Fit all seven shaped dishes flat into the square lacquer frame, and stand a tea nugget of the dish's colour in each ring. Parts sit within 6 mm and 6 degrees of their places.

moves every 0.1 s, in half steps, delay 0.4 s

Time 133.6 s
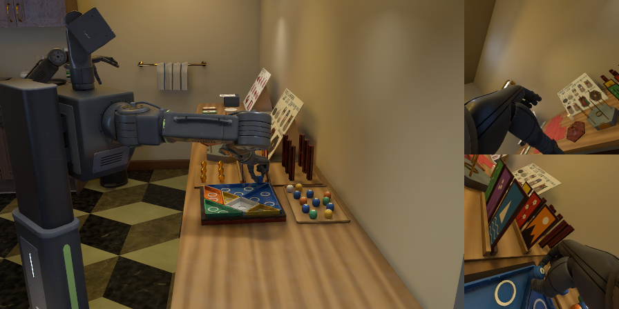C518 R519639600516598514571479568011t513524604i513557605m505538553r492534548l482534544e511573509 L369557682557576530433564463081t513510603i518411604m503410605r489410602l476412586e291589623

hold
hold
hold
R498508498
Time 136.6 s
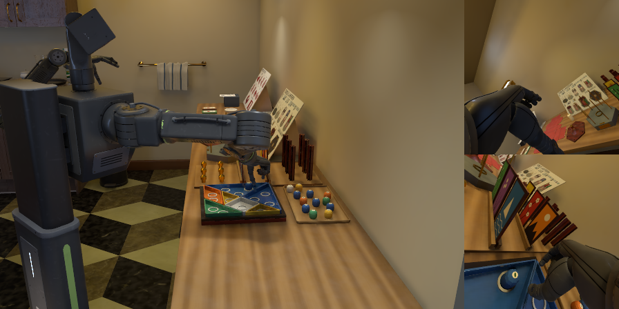C518 R523640596511599511569484571023t513515604i513564606m505537562r492534555l482533548e511572505 L369557683557576530433564463081t513510603i518411604m503410605r489410602l476412586e291589623

R563518483496500501500
R532516489
R513512494
R502506498500500500500
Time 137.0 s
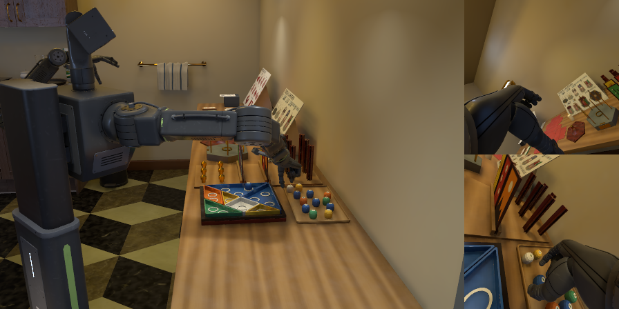C518 R548641590504600505569494572023t513515604i513564606m505537562r492534555l482532550e511568504 L369557682557576531433564463081t513510603i518411604m503410605r489410602l476412586e291589623

hold
hold
hold
hold
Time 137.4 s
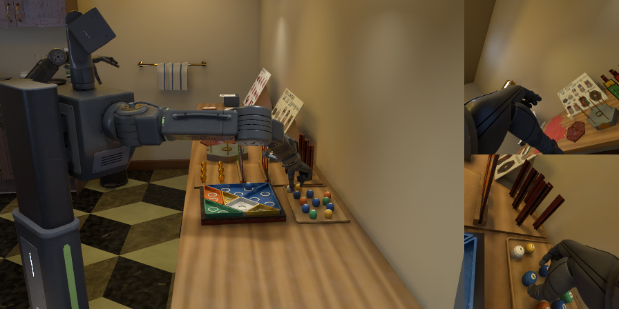C518 R554644589503600504569495572023t513515604i513564606m505537562r492534555l482532550e511569507 L369557682557576531433564463081t513510603i518411604m503410605r489410602l476412586e291589622

hold
R500508498
R500518498
R500526498
R498528498
R498524498
R498516498t500503500i499497500
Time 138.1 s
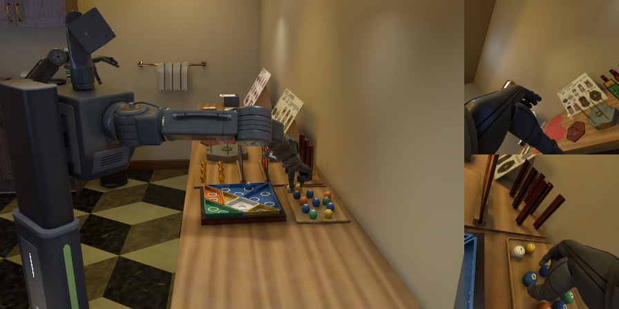C518 R554644589503600504569495572023t513515604i513564606m505537562r492534555l482532550e511569507 L369557682557576531433564463081t513510603i518411604m503410605r489410602l476412586e291589622

Rt500505500i500491500
Ri500494500
Rt500504500i500494500
Rt500504500i500496500
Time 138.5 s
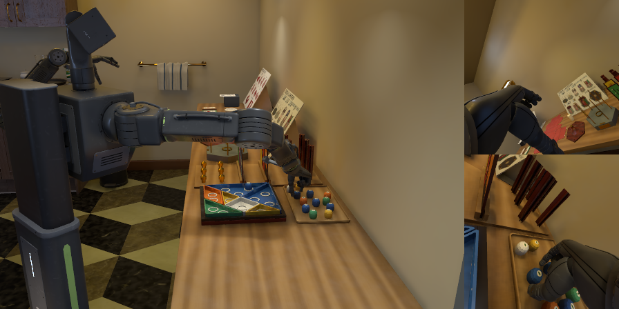C518 R554649589503600504569495572023t513515604i513564606m505537562r492534555l482532550e511571508 L369557682557577531433564463081t513510603i518411604m503410605r489410602l476412586e291589622

Rt500504500
Rt500502500i500496499
R500500498t500506499i501491498m500500499r500500499l500501499
R500498498t501510497i502488496m500500497r500500497l501500498
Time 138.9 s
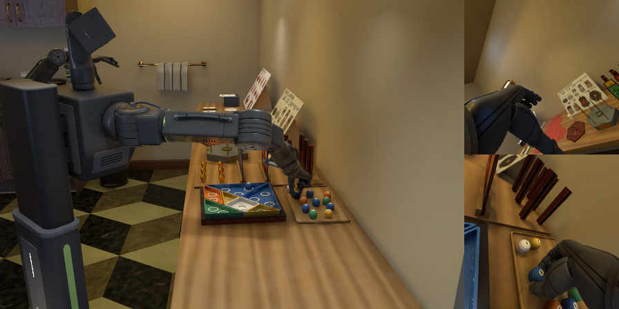C518 R554650589503600504569495572015t513520604i513557606m505537562r492534555l482532550e511572509 L369557682557576531433564463081t513510603i518411604m503410605r489410602l476412586e291589622

R498484498l501500498
R498464500t501512497i502488497m500500497r500500497l501500498
R490442500i501489497m500500497l501500498
R480432501r500500498l500500498e497470479
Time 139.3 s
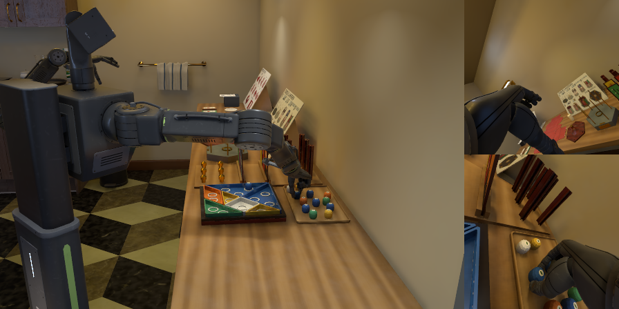C518 R554650589503600504569495572013t513520605i513555606m505537562r492534555l482533550e511572509 L369557682557576531433564463081t513510603i518411604m503410605r489410602l476412586e291589622

R453442505500502500500m500500497r500500498l500500498e496472475
R424462508e497482481
R391480513500504500500m500500498r500500498l500501498e498494488
R366492516500506500500m500500498e499498494
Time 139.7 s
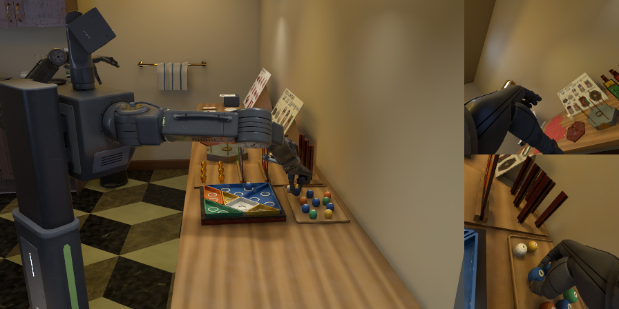C518 R554645589503600504569495572012t513521604i513554605m506537558r492534552l483533547e511570507 L369557682557577530433564463081t513510603i518411604m503410605r489410602l476412586e291589622

R352496517500506500500
R345498519500506502500m500501498r499501499l500501499
R343500520500506502500
R345500521500506502500e507502558
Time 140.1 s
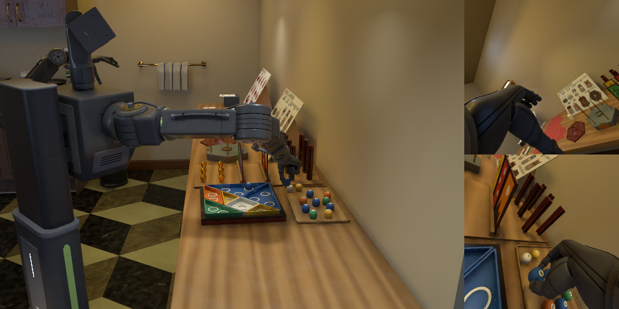C518 R543638590504600504570495571012t513521604i513554605m506537555r492533549l482533545e510567503 L369557682557577530433564463081t513510603i518411604m503410605r489410602l476412586e291589622

R360504517
R380508514500504500500r500501499
R409514510
R436514506500502502500
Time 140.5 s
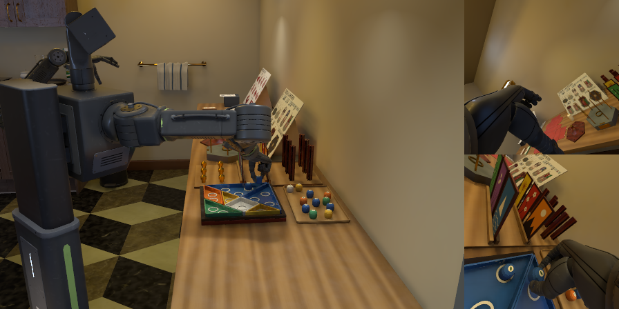C518 R517637594504600504573495568013t513521604i513554605m506538553r492534548l482535543e511567506 L369557682557577530433564463081t513510603i518411604m503410605r489410602l476412586e291589623

R461512502500502502500
R478506501
hold
hold
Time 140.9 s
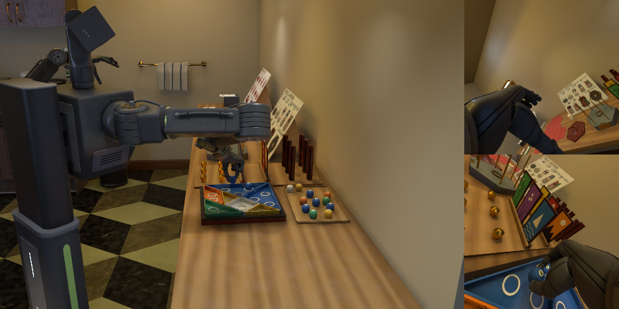C518 R496638596505600503575494566013t513521604i513554605m506538552r491535547l482535543e511569517 L369557683557576531433564463081t513510603i518411604m503410605r489410602l476412586e291589622

hold
hold
R503510496
R503518496
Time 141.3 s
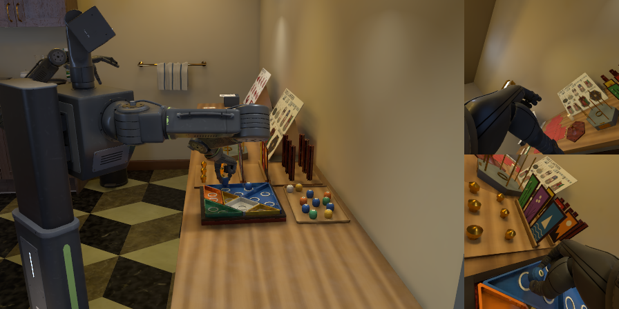C518 R491640597504600503575495565013t513521604i513554605m506538552r491535547l482535543e511571521 L369557682557576530433564463081t513510603i518411604m503410605r489410602l476412586e291589622

R502526498e501508504
R502526498e498508510
R502522498
R502516498
R500510498
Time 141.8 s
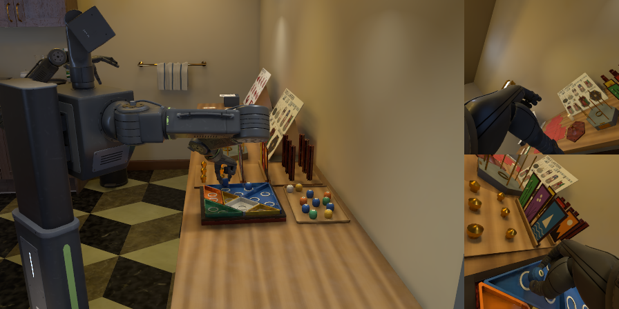C518 R491641597504600503575495565013t513521604i513554605m506538552r491535547l482535543e511571521 L369557682557576530433564463081t513510603i518411604m503410605r489410602l476412586e291589622

R500506498t500509498i501492498r500501500
Rt500503499i500497499
Rt500499500i500501500r500499500
Rt500499500i500501500r500499500
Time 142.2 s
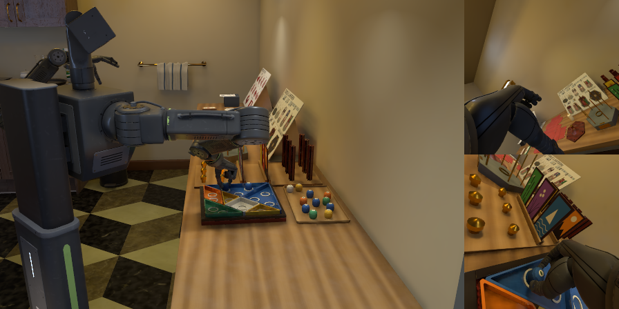C518 R491645597504600503575495566013t513521604i513554605m506538552r491535547l482535543e511573522 L369557683557577530433564463081t513510603i518411604m503410605r489410602l476412586e291589622

Rt500498500i500502500
Rt500498500i500502500
Rt500497500i500503500
R498500498t500499500i500504500m500499503r500500502l500499502
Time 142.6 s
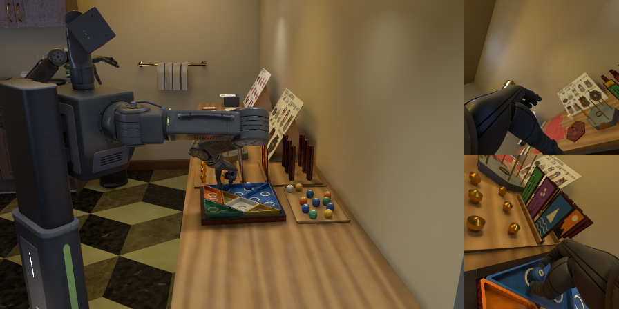C518 R491646597504600503575495566015t513519604i512556605m506538552r492535547l482535543e511573522 L369557683557576530433564463081t513510603i518411604m503410605r489410602l476412586e291589622

Rm500498506r500499505l500499503
Rt500501500m500498506r500499504
R500496498m500500505l500499504
R501484496m500500504r500500502
R503470496l501499503
R507462497r500500502
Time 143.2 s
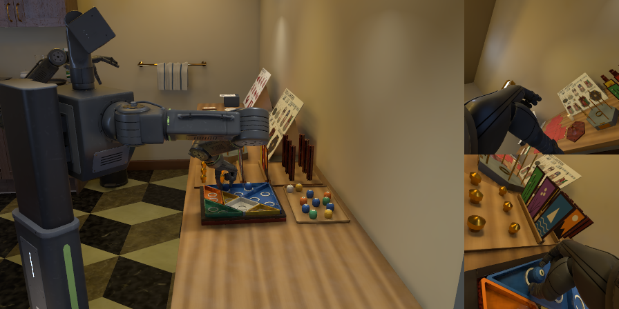C518 R491646597504600503575495565019t512517604i512561605m506536557r492534551l482534545e511573522 L369557682557576530433564463081t513510603i518411604m503410605r489410602l476412586e291589622

R517464497t500497500i500502500r500500502
R541476494500498500500i500503500
R572488491t500497500m499501501r500500501
R609496489500496500500e499486443 Le500502500
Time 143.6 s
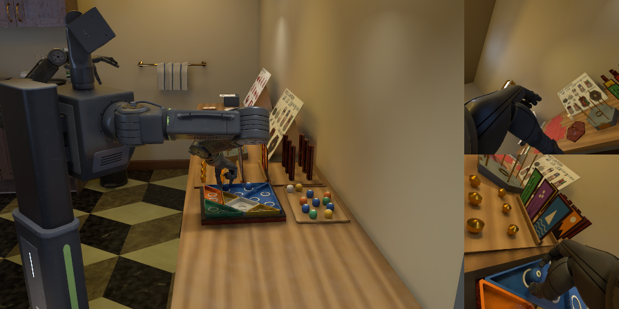C518 R491643597504600503575495566018t512518604i512561605m506536561r492534553l482532549e511572521 L369557683557576530433564463081t513510603i518411604m503410605r489410602l476412586e291589622

R638498485500496500500e497488439
R656498484502494500500e496486447 Le502502502
R665498481502494500500
R669498482502494498500
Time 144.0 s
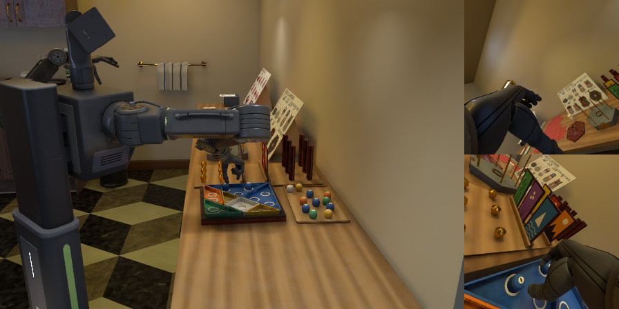C518 R499640597504600503575495566023t512515604i512564606m505537562r492534555l482532550e511570516 L369557683557576530433564463081t513510603i518411604m503410605r489410602l476412586e291589622

R671498480500494498500
R667498481
R658498484502496498500e503494535
R632502486503496496500e504504539
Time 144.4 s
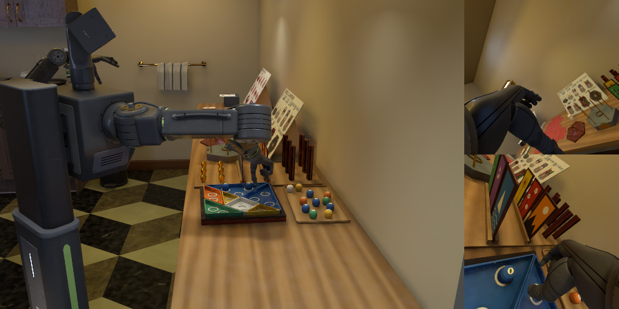C518 R526640594502600503572496569023t512515604i513564606m505537562r492533555l482532550e511568507 L369557682557576531433564463081t513510603i518411604m503410605r489410602l476412586e292589623

R603506490e502510537
R568516492e501516533
R541520496
R521520497
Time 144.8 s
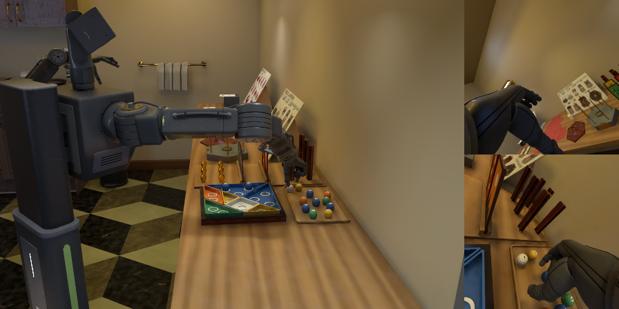C518 R553640592502600503570496571023t512515604i513564606m505537562r492533555l482532550e511567508 L369557682557576531433564463081t513510603i518411604m503410605r489410602l476412586e292589623

R508512499
R500506498500500500500
hold
hold
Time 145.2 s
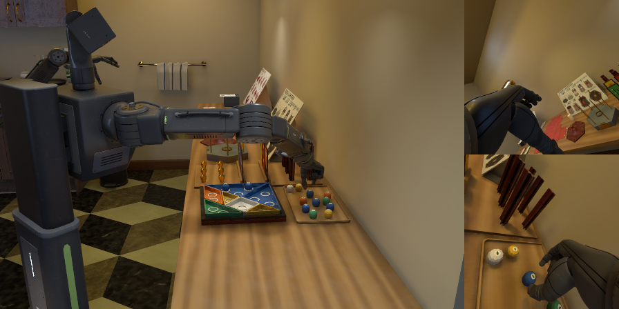C518 R565643591503600504570495572023t512515604i513564606m505537562r492533555l482532550e511569514 L369557682557576531433564463081t513510603i518411604m503410605r489410602l476412586e292589623

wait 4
R498498500
hold
hold
R498508500
R498518500
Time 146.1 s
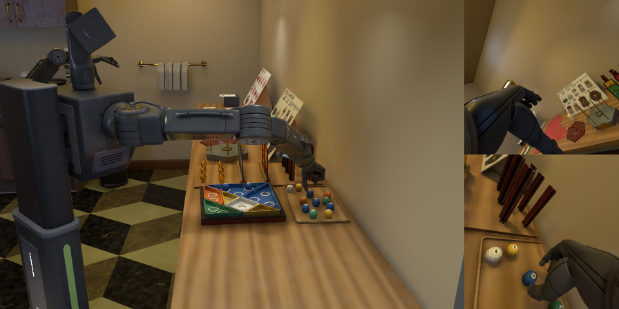C518 R566644591503600504570495572023t512515604i513564606m505537562r492533555l482532550e511570515 L369557682557576531433564463081t513510603i518411604m503410605r489410602l476412586e292589623

R498526500
R498528500
R498522500
R498516500t500503500i500497500
Rt500505500i500495500
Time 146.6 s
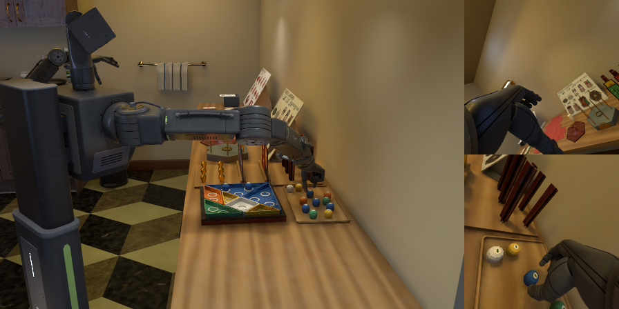C518 R566646591503600504570495572023t512515604i513564606m505537562r492533555l482532550e511571515 L369557682557576531433564463081t513510603i518411604m503410605r489410602l476412586e292589623

Rt500505500i500494500
Rt500504500i500494500
Rt500504500i500494500
hold
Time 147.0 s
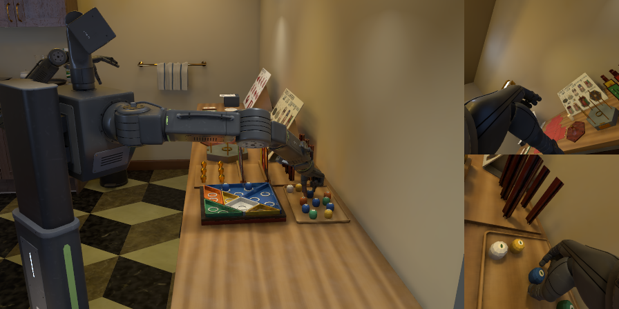C518 R566650591503600504569495572021t512516604i513563606m505537562r492533555l482532550e511573517 L369557682557577531433564463081t513510603i518411604m503410605r489410602l476412586e292589623

Rt500499500i500498499
Rt501504499i501494498m500500499
Rt501509498i501490497m500500497r500500498l500500498
Rt501510498
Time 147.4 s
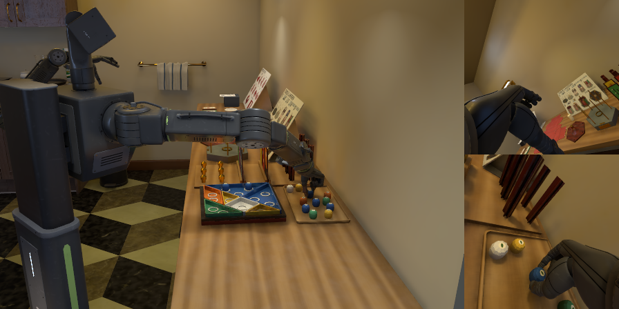C518 R566650591503600504570495572013t513521604i513557606m505537562r492533555l482532550e511573517 L369557682557576531433564463081t513510603i518411604m503410605r489410602l476412586e292589623

R498496498m500500497r500500497l501500498
R498482498m500500497l501500498
R498464498t500510498r500500498
R492444497500498500500m500500497r500500498l500500498
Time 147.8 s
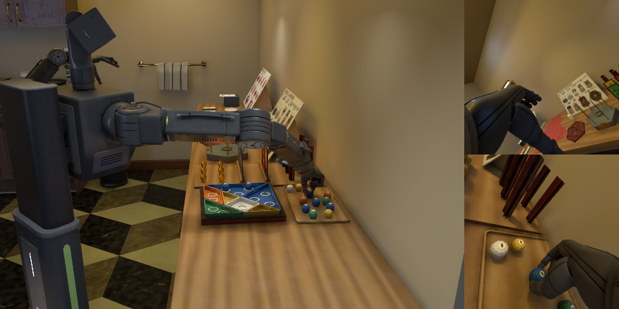C518 R566650591503600504570495572012t513521604i513555605m505537561r492533554l482532549e511573517 L369557682557576531433564463081t513510603i518411604m503410605r489410602l476412586e292589623

R478434497500496500500i501491498r500500498l500500498
R452442495500490500500m500500498r500500498
R422460494500484500500m500500498r500501498l500501498
R390480493500478500500
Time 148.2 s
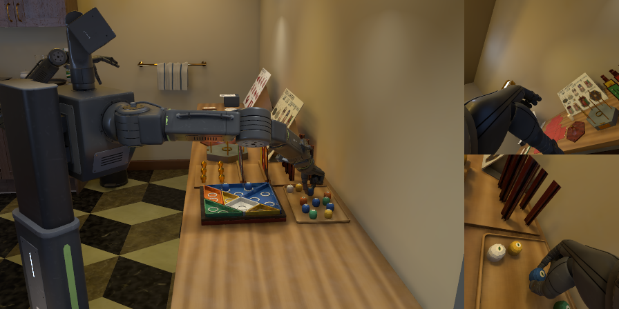C518 R566646591503600504570495572012t513521604i513555605m505537557r492533551l483532546e511572516 L369557682557577530433564463081t513510603i518411604m503410605r489410602l476412586e292589623

R366490491500474500500m500501498
R350496491500470502500
R344498490500468502500r499501499l500501499
R342500490500468502500
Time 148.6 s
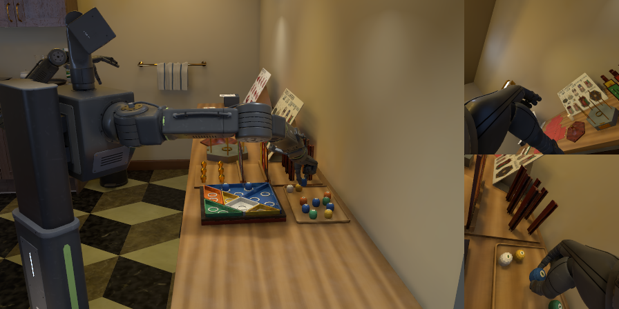C518 R557638590504600504565495576012t512521604i513555605m505537554r492534549l482533544e511567509 L369557682557576530433564463081t513510603i518411604m503410605r489410602l476412586e292589623

R344502490500468502500
R358502492500472502500
R378502491499476504500t501510497r500501499l500501500
R408504494499482504500
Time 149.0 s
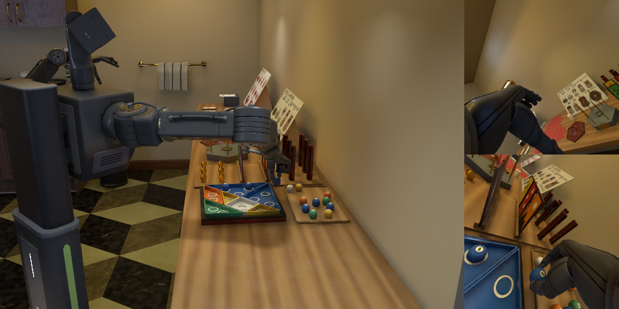C518 R532637589504600504551494586012t512521604i513555605m505538553r492535548l482534543e510567498 L369557682557576530433564463081t513510603i518411604m503410605r489410602l476412586e292589623

R434506494500486502500
R460506496
R478504497
R488502498502498502500
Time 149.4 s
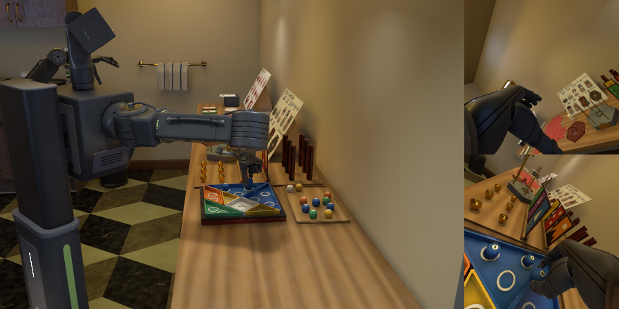C518 R509637588503600505537495593012t512522604i513555605m505538553r491535547l482535543e508569494 L369557682557576530433564463081t513510603i518411604m503410605r489410602l476412586e292589623

hold
hold
R500498498
hold
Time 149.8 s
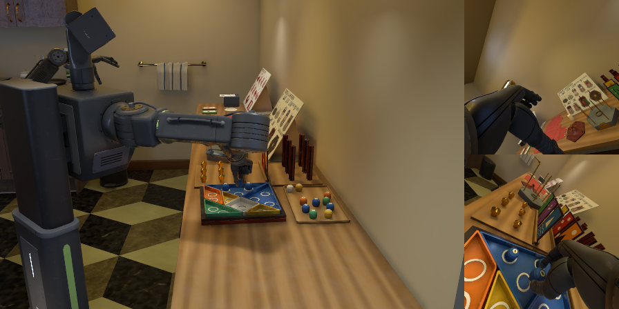C518 R503638587502600505533495594012t512522604i512555605m505538553r491536547l482535543e508570494 L369557682557577530433564463081t513510603i518411604m503410605r489410602l476412586e292589623

hold
R500510498
R498522500
R498532500
R498534500
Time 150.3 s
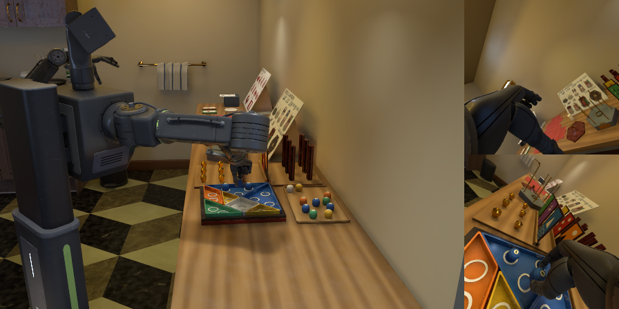C518 R502638587501600505533495594012t512522604i512555605m505538553r491536547l482535543e508570493 L369557682557576531433564463081t513510603i518411604m503410605r489410602l476412586e292589623

R498528500
R498522498
R500514498
R500508498t500507499i501492498
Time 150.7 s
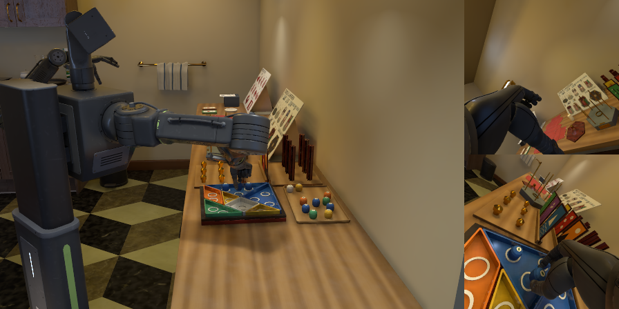C518 R502642588501600505533495594012t512522604i512555605m505538553r491536547l482535543e509571494 L369557682557576531433564463081t513510603i518411604m503410605r489410602l476412586e292589623

Rt500502500i500497500
Rt500499500i500501500
Ri500501500
Rt500498500i500502500
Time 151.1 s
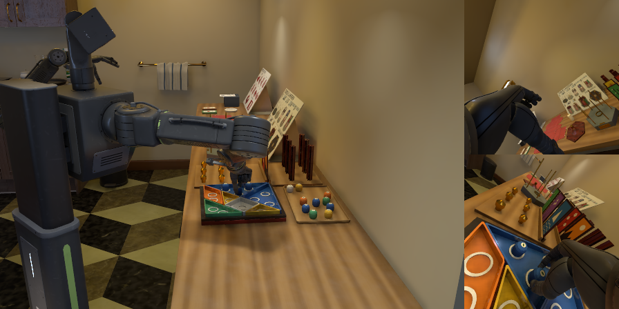C518 R502646588501600505533495594012t512522604i512555605m505538553r491536547l482535543e509573496 L369557682557576531433564463081t513510603i518411604m503410605r489410602l476412586e292589623

Rt500498500i500502500
Rt500498500i500502500
Rt500499500i500503500m500499503r500500502l500499503
Rm500498506r500499503
Rm500498506r500498506l501498505
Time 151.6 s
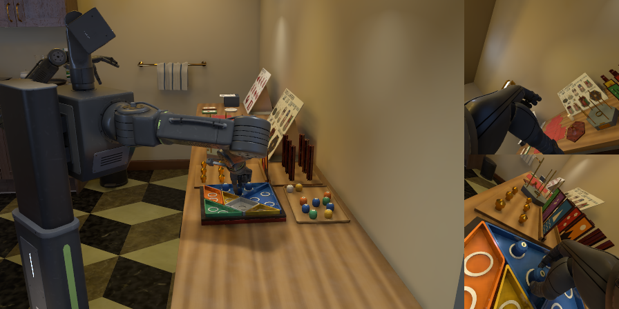C518 R502646588501600505533495594016t512519604i512558606m505538553r491536547l482535543e509573496 L369557682557576531433564463081t513510603i518411604m503410605r489410602l476412586e292589623

R500498498m500500503l500500503
R500486498m500500502r500500503l500500502e502486502
R500472498m500500502r500500502l500500501e500480500
R503464496t501500500m500500502r500500502e499480492
R511464494t501498500i500502499m500500502l500500501e494488487
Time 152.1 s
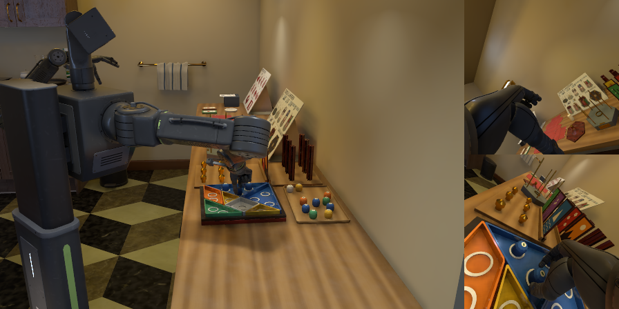C518 R502646588501600505533495594018t512518604i512561606m505536558r491534550l482534546e509573496 L369557682557576531433564463081t513510603i518411604m503410605r489410602l476412586e292589623

R530474488500502500500t500497500i500503499r500500501e493492481
R553486482500506500500t500497500i500503500m500501501l501500501e492494476
R585494471500510500500m500501501e490492472 Le500498500
R609498462500512500500
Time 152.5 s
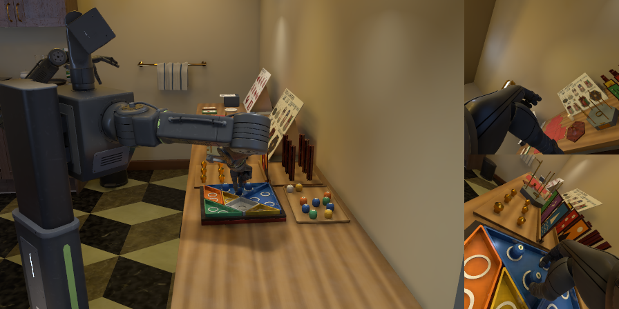C518 R502642588502600505533494594018t512518604i512561606m505536560r492534554l482534548e509571495 L369557682557576531433564463081t513510603i518411604m503410605r489410602l476412586e292589623

R633500454500512500500l500499501
R645498450500514500500
R652498449500516498500
R654498449500516498500
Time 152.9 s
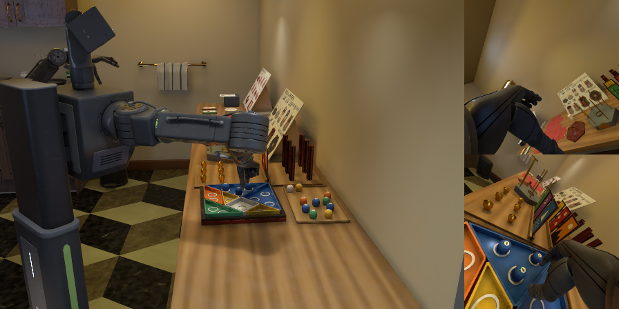C518 R510639585501600505535495593023t512515604i512565605m505536562r492534555l482534549e508569491 L369557682557576530433564463081t513510603i518411604m503410605r489410602l476412586e291589622

R654498447498516498500
R652498447498516498500
R645498450500516498500
R633500454500514498500
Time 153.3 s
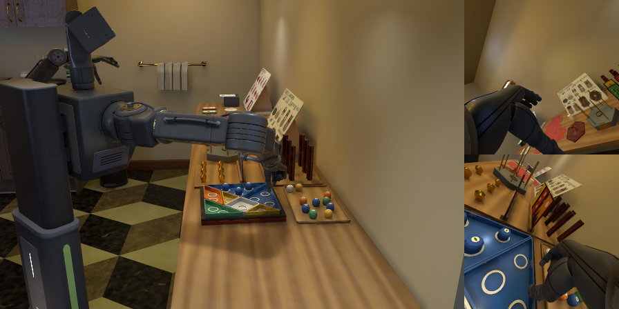C518 R534639578501600505542495590023t512515604i512565605m505537562r492534555l482533550e506569487 L369557682557576531433564463081t513510603i518411604m503410605r489410602l476412586e291589623

R607506464500512498500
R581514474
R551520482500506498500
R530524488
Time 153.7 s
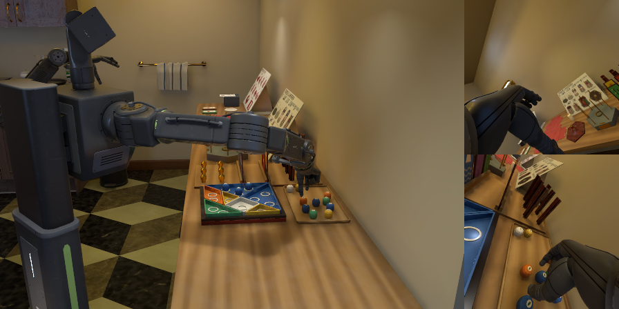C518 R560639569502600504551495586023t512515604i512565605m505537562r492534555l482533550e507570491 L369557682557576531433564463081t513510603i518411604m503410605r489410602l476412586e291589623

R513518494
R505512497
hold
hold
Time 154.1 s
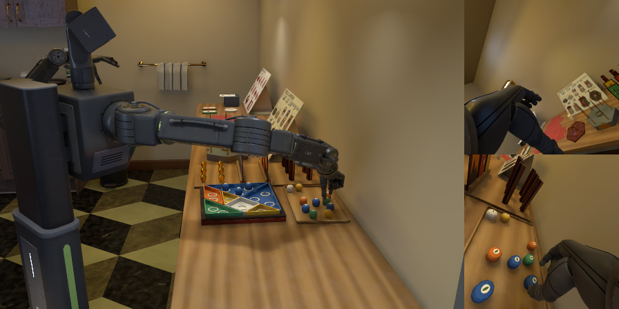C518 R576641564502600505555495583023t512515604i512565605m505537562r492534555l482533550e509574498 L369557682557577531433564463081t513510603i518411604m503410605r489410602l476412586e291589622

R498500500
hold
hold
R498508500
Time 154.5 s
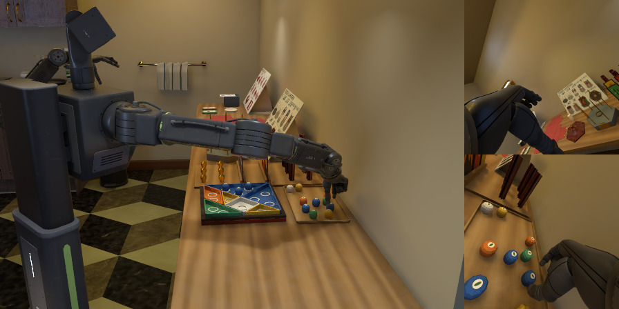C518 R578644563502600505556495583023t512515604i512565605m505537562r492534555l482533550e510576499 L369557682557576531433564463081t513510603i518411604m503410605r489410602l476412586e291589622

R498518502
R498526502
R498526500
R496522499
R498516500t500502500i500497500
Rt500508500i500491500
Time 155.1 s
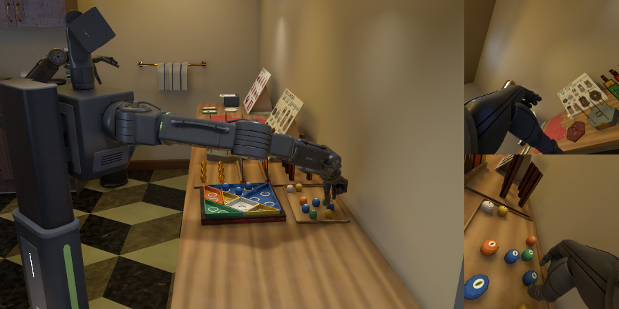C518 R578645564503600505556495583023t512515604i512565605m505537562r492534555l482533550e510576500 L369557682557576531433564463081t513510603i518411604m503410605r489410602l476412586e291589622

Rt500502500i500498500
R498500498t501507499i501493499m500500499r500500499l500500499
Rt500502500i500495500m500500501r500500501
Rt500503500m500500501r500500501
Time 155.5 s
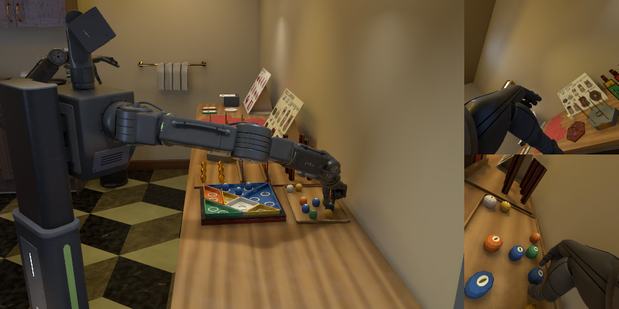C518 R578649564503600505556495583023t513515604i513564605m505537562r492534555l482533550e510579501 L369557682557577531433564463081t513510603i518411604m503410605r489410602l476412586e291589622

Rt500500501i500499499
Rt501505499i501495498m500500498r500500498
R498496500t501509497i502491497m500500497l501500498
R498480500t501510497i501492498r500500497
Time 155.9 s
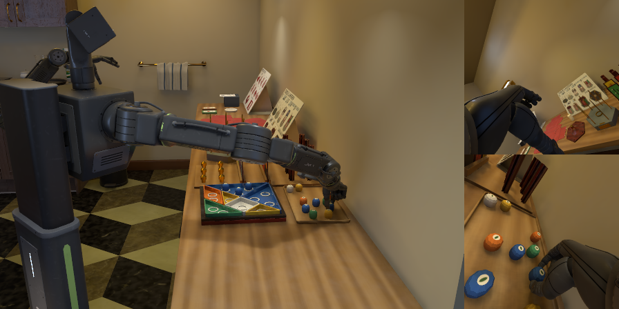C518 R578650564503600505556495583013t513521604i513557605m505537562r492534555l482533550e510579501 L369557682557577531433564463081t513510603i518411604m503410605r489410602l476412586e291589622

R496462499i501491498m500500497l501501498
R486446500500498500500t500509498r500500498l501500498
R465442501500496500500m500500497r500500498l500500498
R424456504500488500500r500500498l500500498e489460442
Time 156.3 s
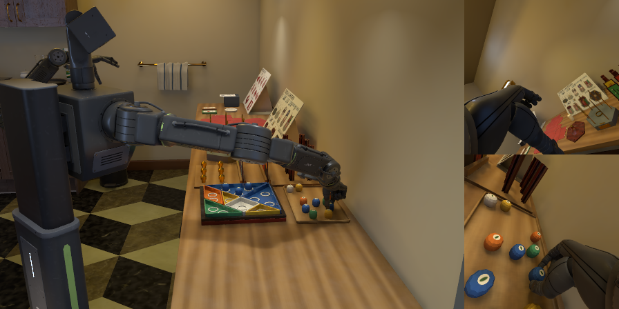C518 R578650564503600505556495583012t513522604i513556605m505537561r492534554l482533549e510579501 L369557682557577531433564463081t513510603i518411604m503410605r489410602l476412586e291589622

R386476505500482500500
R353490508500478502500m500500498r500500498l500501498
R337496509500476502500
R336498511500476502500
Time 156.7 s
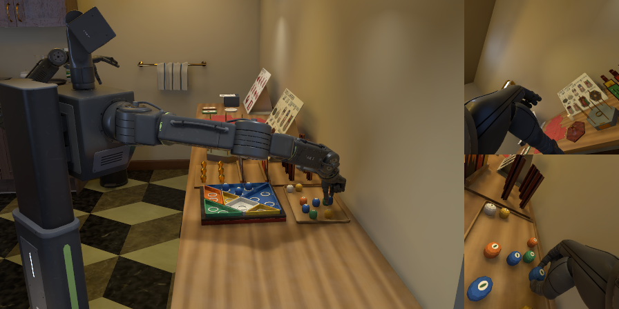C518 R576643564503600505555495583012t512522604i513556605m505537558r492534552l483533546e509575497 L369557682557577531433564463081t513510603i518411604m503410605r489410602l476412586e291589622

R349500511502476502500t502509498m500500498r500501498l500501499
R375500509502480502500
R406500506500484502500
R439502503m500501499r500501499
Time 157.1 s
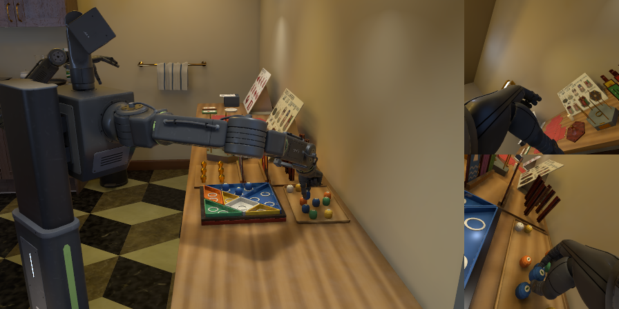C518 R554640565503600504546495589012t512522604i513556605m505537555r492534549l482534544e505570484 L369557682557576530433564463081t513510603i518411604m503410605r489410602l476412586e292589623

R465502501500494502500
hold
hold
hold
